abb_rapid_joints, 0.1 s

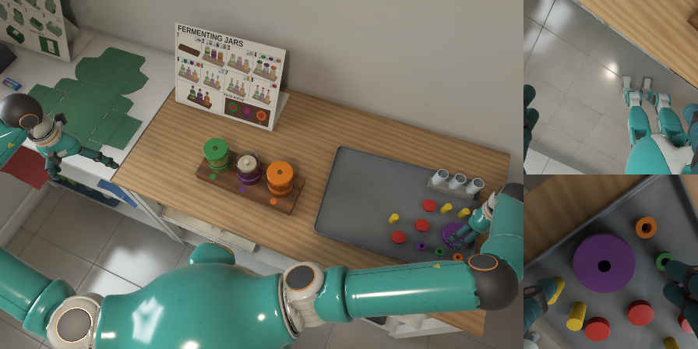R joints 67 122 -102 76 -53 64 14, 176 -739 85, -1 1 -100, -54 84 2, 96, tips 0 -57 145, 12 55 146, -12 56 146. L joints 113 81 -69 102 -63 109 -38, 397 272 341, 0 0 -100, 0 -100 0, 126, tips 0 75 145, 12 -74 147, -12 -74 147. Torso joints 479. Base. Camera -73 -181 1088, 46 1 -89, -11 -99 -7
T_ROB_R: MoveAbsJ [67.1,122.1,-101.5,76.2,-52.6,63.6,14.2], vmax, fine, tool0;
T_ROB_R: g_MoveTo 95.7;
T_ROB_R: Set_thumb [0.0,-57.3,145.2];
T_ROB_R: Set_index [11.5,55.4,146.4];
T_ROB_R: Set_middle [-11.5,55.7,146.5];
T_ROB_L: MoveAbsJ [113.2,80.5,-68.8,102.0,-62.5,108.6,-37.7], vmax, fine, tool0;
T_ROB_L: g_MoveTo 126.1;
T_ROB_L: Set_thumb [0.0,75.1,145.5];
T_ROB_L: Set_index [11.5,-74.0,146.6];
T_ROB_L: Set_middle [-11.5,-74.0,146.6];
Set_torso [479.2];
Set_base [0.0,0.0,0.0];

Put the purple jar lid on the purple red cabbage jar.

T_ROB_R: MoveAbsJ [66.2,121.0,-103.3,76.3,-51.5,60.9,13.6], vmax, fine, tool0;
T_ROB_R: g_MoveTo 96.1;
T_ROB_R: Set_thumb [0.0,-56.9,145.2];
T_ROB_R: Set_index [11.5,55.8,146.3];
Set_base [-0.1,0.0,0.0];
